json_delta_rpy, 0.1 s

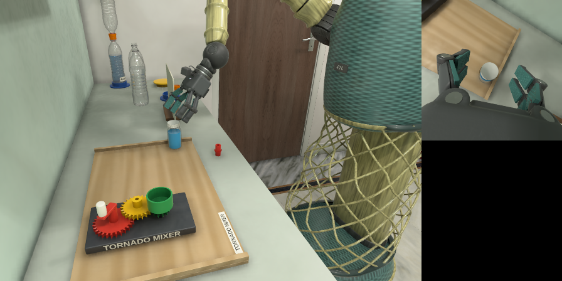R 765 -114 139, 66 10 -74, 16 -99 0, 90. Camera 971 745 478, -32 -83 -45, -93 36 0

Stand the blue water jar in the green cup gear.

{"arm": {"position": {"x": 3.0, "y": -0.3, "z": -6.5}}}
